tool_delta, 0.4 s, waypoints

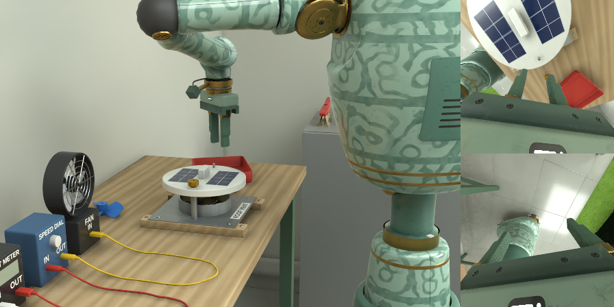R 601 554 1761, 0 100 0, 97 0 25, 110. L -30 375 1489, 1 100 0, -53 0 85, 39. Base. Camera 545, 0 27 96, 100 1 0

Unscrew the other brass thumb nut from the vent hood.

R500500500 L568447499501500606500 B500500500
